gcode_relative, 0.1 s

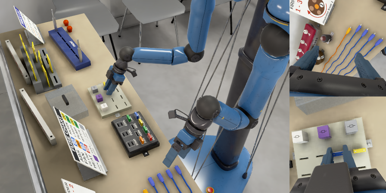R 475 -339 40, 49 0 -87, -1 -100 0, 28. L 459 271 256, 50 7 -87, -81 -33 -49, 94. Base. Camera 846 779 1216, -32 -61 -72, -89 45 1

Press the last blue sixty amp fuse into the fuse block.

T1 G91 G1 X0.1 Y0.0 Z8.7 A0.0 B0.0 C0.0 S19.8
